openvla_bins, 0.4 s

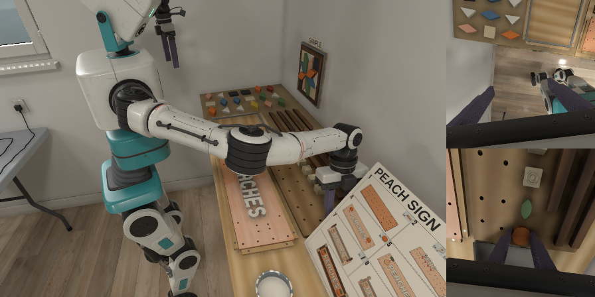R 341 202 756, 11 90 41, 99 -15 7, 42. L -238 -406 1183, 8 82 56, 42 49 -77, 128. Base. Camera 635, -8 -82 -56

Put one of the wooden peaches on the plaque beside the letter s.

128 123 125 128 128 128 60 128 128 128 128 128 128 255 128 128 128
